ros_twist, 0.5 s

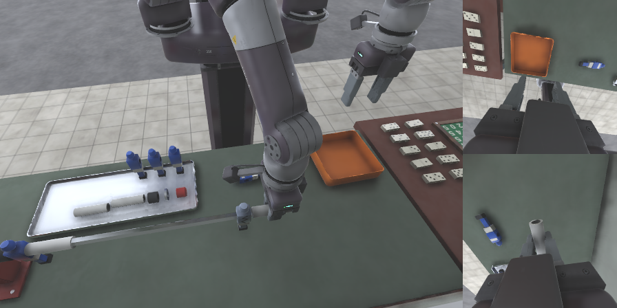R 532 -12 928, 1 0 -100, 100 0 1, 23. L 351 234 1054, 1 0 -100, 0 -100 0, 56. Base. Camera 733 -126 1390, -62 9 -78, 16 99 -2

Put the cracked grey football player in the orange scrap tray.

right_twist: {linear: {x: -0.011, y: 0.136, z: 0.001}, angular: {x: 0.00, y: 0.00, z: 0.00}}
right_gripper: {position: 0.017}
left_twist: {linear: {x: 0.000, y: 0.000, z: 0.000}, angular: {x: 0.00, y: 0.00, z: 0.00}}
left_gripper: {position: 0.056}
cmd_vel: {linear: {x: 0.000, y: 0.000}, angular: {z: 0.000}}
